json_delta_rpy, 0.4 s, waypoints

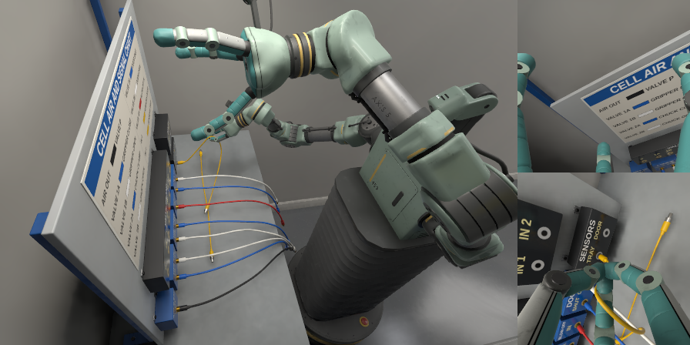R 614 -424 1043, 77 -25 -59, -55 20 -81, 0, tips 0 -4 146, 5 4 146, -5 4 147. L 655 40 1536, 98 0 -17, 0 -100 0, 142, tips 0 82 147, 71 -41 147, -71 -41 147. Base. Camera 639 403 1732, -19 -65 -74, -98 20 8

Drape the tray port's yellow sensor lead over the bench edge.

{"right": {"position": {"x": -90.2, "y": -2.1, "z": 24.4}, "rotation": {"roll": 2.4, "pitch": 8.1, "yaw": -0.3}, "grip": 0.42, "thumb": {"thumb_x": 0.0, "thumb_y": 35.1, "thumb_z": -30.8}, "index": {"index_x": -40.0, "index_y": -24.1, "index_z": -48.5}, "middle": {"middle_x": 41.8, "middle_y": -25.4, "middle_z": -51.5}}, "left": {"position": {"x": -1.0, "y": 0.3, "z": 0.2}, "rotation": {"roll": -0.1, "pitch": 0.0, "yaw": 0.0}}}
